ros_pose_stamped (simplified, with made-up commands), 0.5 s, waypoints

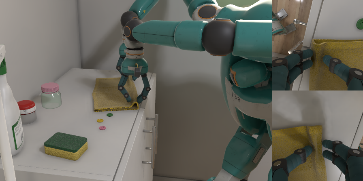R 229 -511 31, -1 0 -100, -85 53 1, 19, tips 0 -19 146, 12 17 146, -12 17 147. L 352 -305 32, 1 0 -100, 85 -53 1, 19, tips 0 19 145, 12 -17 146, -12 -17 147. Camera 895 457 429, -54 -75 -37, -81 58 1
right_pose: {position: {x: 0.2292, y: -0.5111, z: 0.0306}, orientation: {x: 0.484, y: -0.875, z: -0.001, w: 0.005}}
right_gripper: {position: 0.0188}
right_thumb: {thumb_x: 0.0000, thumb_y: -0.0189, thumb_z: 0.1456}
right_index: {index_x: 0.0115, index_y: 0.0170, index_z: 0.1465}
right_middle: {middle_x: -0.0115, middle_y: 0.0169, middle_z: 0.1468}
left_pose: {position: {x: 0.3519, y: -0.3054, z: 0.0319}, orientation: {x: 0.874, y: 0.487, z: 0.003, w: 0.002}}
left_gripper: {position: 0.0186}
left_thumb: {thumb_x: 0.0000, thumb_y: 0.0189, thumb_z: 0.1453}
left_index: {index_x: 0.0115, index_y: -0.0167, index_z: 0.1462}
left_middle: {middle_x: -0.0115, middle_y: -0.0169, middle_z: 0.1466}

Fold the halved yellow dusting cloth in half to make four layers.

right_pose: {position: {x: 0.2278, y: -0.5114, z: 0.0376}, orientation: {x: 0.484, y: -0.875, z: -0.001, w: 0.005}}
right_gripper: {position: 0.0415}
right_thumb: {thumb_x: 0.0000, thumb_y: -0.0312, thumb_z: 0.1456}
right_index: {index_x: 0.0115, index_y: 0.0299, index_z: 0.1464}
right_middle: {middle_x: -0.0115, middle_y: 0.0296, middle_z: 0.1467}
left_pose: {position: {x: 0.3506, y: -0.3057, z: 0.0390}, orientation: {x: 0.874, y: 0.487, z: 0.003, w: 0.002}}
left_gripper: {position: 0.0421}
left_thumb: {thumb_x: 0.0000, thumb_y: 0.0313, thumb_z: 0.1453}
left_index: {index_x: 0.0115, index_y: -0.0304, index_z: 0.1462}
left_middle: {middle_x: -0.0115, middle_y: -0.0301, middle_z: 0.1467}
